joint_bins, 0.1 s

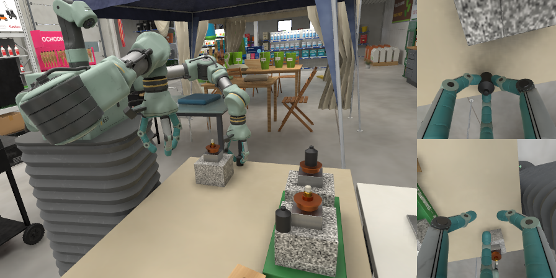R joints 98 47 -75 130 -118 128 96, 360 -196 229, 0 0 -100, -56 83 0, 44, tips 0 -30 146, 26 15 146, -26 15 146. L joints 96 32 -117 95 -109 79 -136, 517 180 30, 0 0 -100, -99 -10 0, 21, tips 0 18 145, 16 -10 145, -17 -9 145. Torso joints 391. Base. Camera 620 -831 476, -20 92 -33, 98 19 -8

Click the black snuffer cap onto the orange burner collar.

128 128 128 128 128 128 128 78 128 128 128 128 128 128 128 128 128 132 129 129 132 129 130 129 11 128 128 128 128 128 128 128 128 128 128 128 128 128
